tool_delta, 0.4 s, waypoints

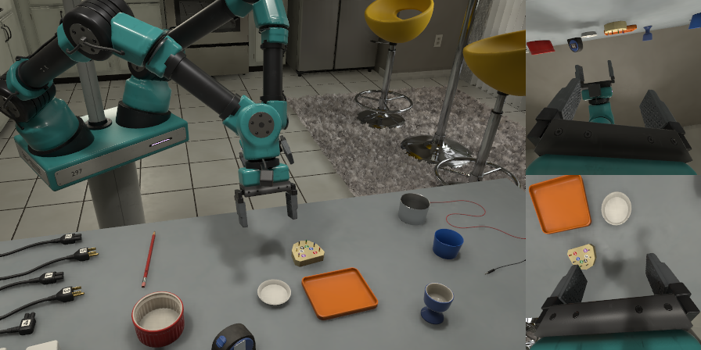R 15 539 706, 11 91 -40, -96 0 -26, 94. L 22 534 908, 30 18 -94, 92 -31 23, 94. Camera 1451, 0 53 85, 100 -1 0

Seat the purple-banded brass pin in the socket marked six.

done
